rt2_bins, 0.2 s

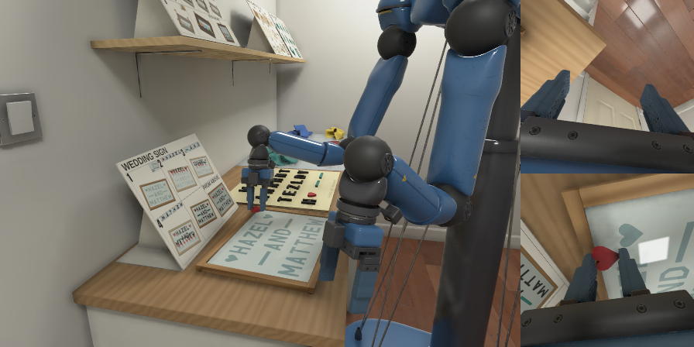R 529 -94 48, 6 18 -98, -95 32 0, 31. L 374 435 108, 17 12 -98, -30 95 7, 94. Base. Camera 501 944 463, 1 -96 -28, -100 -1 -2

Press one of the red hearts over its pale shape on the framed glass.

0 138 163 128 128 128 128 199 128 128 128 128 128 128 0 128 128 128
